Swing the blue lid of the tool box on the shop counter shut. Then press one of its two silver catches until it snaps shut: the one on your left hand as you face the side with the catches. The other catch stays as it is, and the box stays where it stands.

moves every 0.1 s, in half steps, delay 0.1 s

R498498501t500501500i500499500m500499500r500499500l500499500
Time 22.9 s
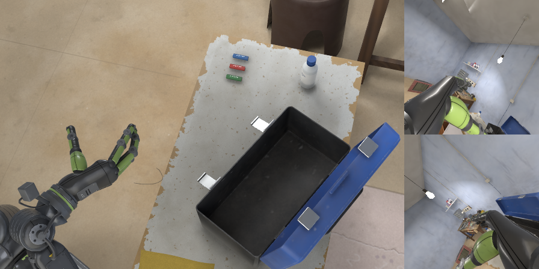C561 R436753397503504600600500497096t515488623i521606624m504606625r487607622l472604602e430815313 L330776481595513472469536412096t515512623i521394624m504394625r487393622l472396602e221829456

R508504500496502501500t500512501i500488501m500488500r500488500l500491505
R527512500488504499500t500511501i500487501l500492504 L498498501
R551522498480508498500t500513501i500487501m500488500r500489500 L498498501
R572530496471512498500t500506500i500495500m500495500l501496502
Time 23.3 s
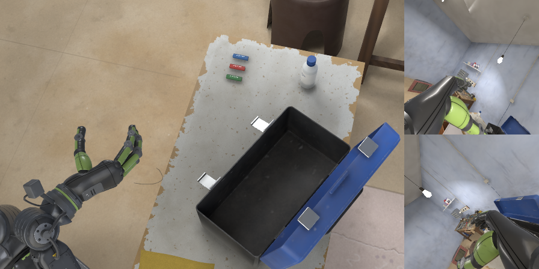C561 R441755397505510599600499495081t515498624i521594625m504596625r488596622l472596607e429815312 L330776482595513472469536412096t515512623i521394624m504394625r487393622l472396602e221829456

R585534495467514499500t500505500i500497500m500495500r500495500l500497501
R588536496465516498500t500505500m500499500
R588536496465516498500t500512500i500494500m500496500e505474504
R588534498465516498500t499500500i500499500m500499500
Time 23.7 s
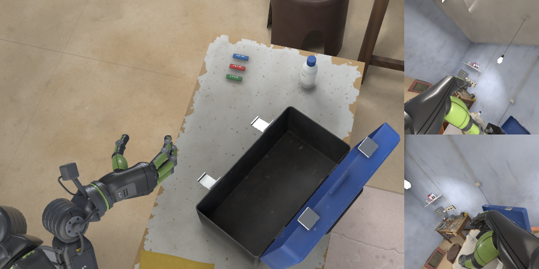C561 R459764395515534593599495485070t515505624i521589626m504591625r488590622l472592608e427812310 L330776481595513472469536412096t515512623i521394624m504394625r487393622l472396602e221829456

R587534500465516498500t500497500i500501500l500499500
R587534500465516498500
R587532500465516498500l500501500
R587532500465516498500l500501500
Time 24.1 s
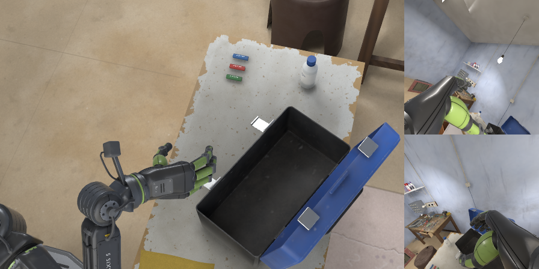C561 R479772395525556579597489477070t515505624i521589626m504590625r488590622l472591608e430806311 L330776481595513472469536412096t515512623i521394624m504394625r487393622l472396602e221829456

R587532500465516498500
R589532501465516498500
R589534503466516496500e532480540
R587534502466514496500
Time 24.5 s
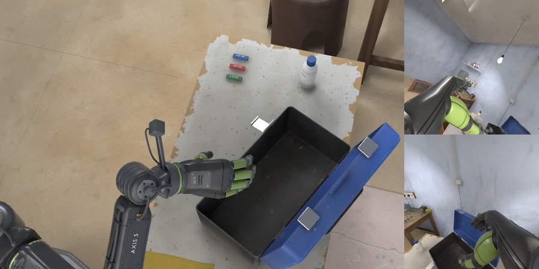C561 R499781394533574558594482470070t515504624i521589626m504590625r488590622l472592608e435799316 L330776481595513472469536412096t515512623i521394624m504394625r487393622l472396602e221829456

R587534502466514496500
R587534500466516496500
R587536502466516496500
R587538502465516498500
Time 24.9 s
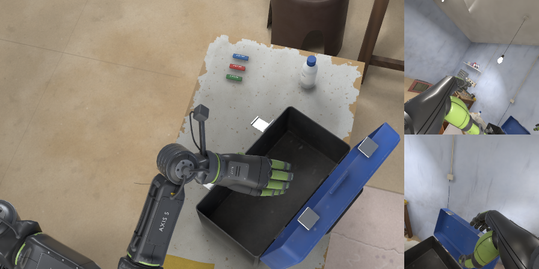C561 R519790393539586534590472466070t515504624i521589626m504590625r488590622l472592608e442796326 L330776482595513472469536412096t515512623i521394624m504394625r487393622l472396602e221829456

R585538502466516496500
R585540502466516496500
R585544500466516496500
R584550499466514496500
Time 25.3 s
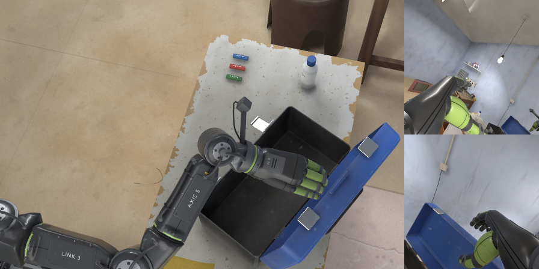C561 R538800392542591506586462465070t515504624i521589626m504590625r488590622l472592608e449798342 L330776482595513472469536412096t515512623i521394624m504394625r487393622l472396602e221829456

R573552498470512495500
R561550497476510495500
R545542494487506496500
R529532494
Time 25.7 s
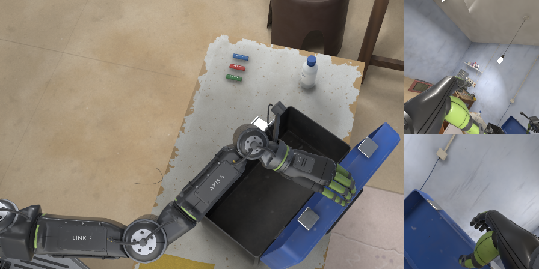C561 R553812390543589483583454467070t515504624i521589626m504590625r488590622l472592608e453803360 L330776482595513472469536412096t515512623i521394624m504394625r487393622l472396602e221829456

R512516495
R502504499501500498500
R498498499
hold
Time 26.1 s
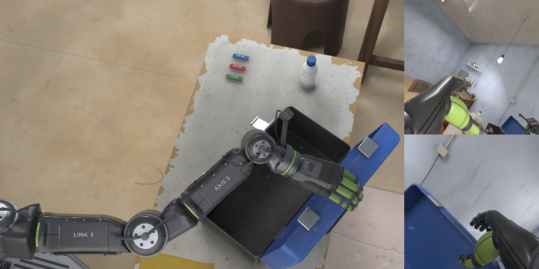C561 R557816389543588482582453467070t515504624i521589626m504590625r488590622l472592608e453804363 L330776482595513472469536412096t515512623i521394624m504394625r487393622l472396602e221829456

hold
hold
hold
R495492496
hold
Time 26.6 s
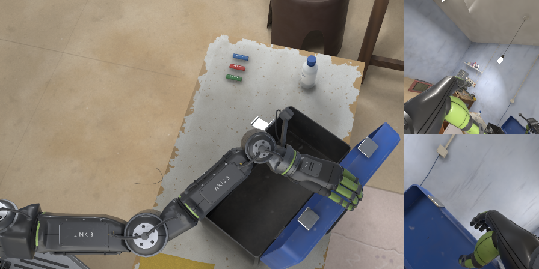C561 R557816389544588483582453467070t515504624i521589626m504590625r488590622l472592608e453804363 L330776482595513472469536412096t515512623i521394624m504394625r487393622l472396602e221829456

R494494498
hold
hold
R501504496
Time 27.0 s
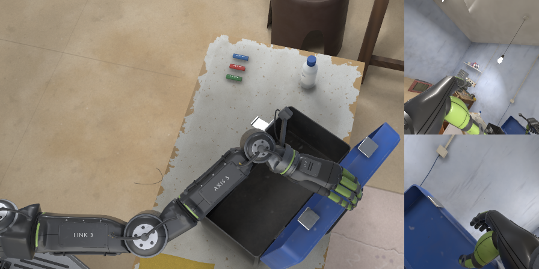C561 R556815389544588483582453467070t515504624i521589626m504590625r488590622l472592608e453804363 L330776482595513472469536412096t515512623i521394624m504394625r487393622l472396602e221829456

R506510495
R510520495
R512526493
R515530492
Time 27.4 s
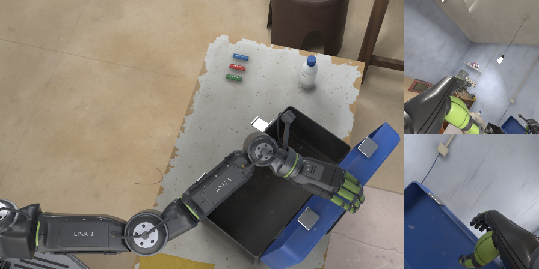C561 R558819389543588482582453467070t515504624i521589626m504590625r488590622l472592608e453805364 L330776482595513472469536412096t515512623i521394624m504394625r487393622l472396602e221829456

R512526495
R498514506
R483502516
R474490519499502496500
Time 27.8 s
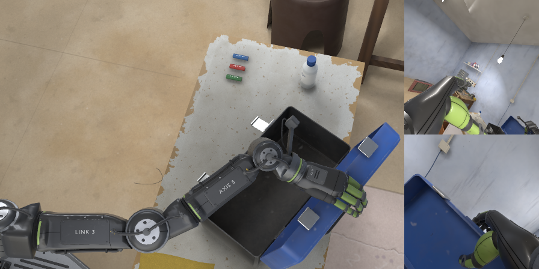C561 R559824390544588483582453467070t515504624i521590626m504590625r488590622l472592608e453806365 L330776482595513472469536412096t515512623i521394624m504394625r487393622l472396602e221829456

R469484520498502493500
R458478531496502491500i500498500
R447476541495502488500
R441480545494502486500i500497500
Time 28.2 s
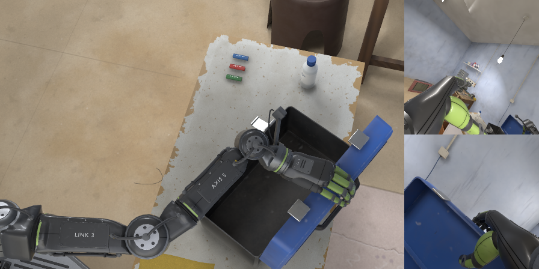C561 R553821395548585480579448467071t515504624i521592625m504590625r488590622l472592608e453806362 L330776482595513472469536412096t515512623i521394624m504394625r487393622l472396602e221829456

R441486545494502486500t500499500m500501500r500501500l500501500
R440494547493502488500
R440500547495502488500t500498500i500498500m500502500r500502500l500502499e500504506
R442506548495502488500e501504513
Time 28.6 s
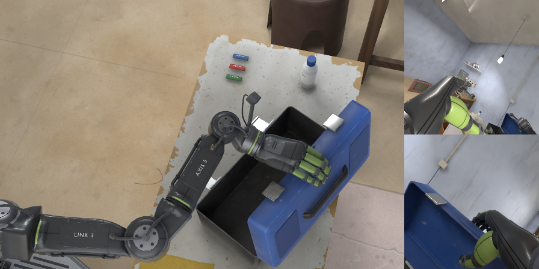C561 R541819405556579475572438469072t515504624i521591625m504590625r488591622l472593608e453807360 L330776482595513472469536412096t515512623i521394624m504394625r487393622l472396602e221829456

R443508546494502486500t500497500i500501501m500502500r500503500l500502499
R443512546493502488500i500502501m500502500r500502500
R444516544495502488500t500497500i500504500m500503500r500503500l499505498
R446524543495502488500i500503500
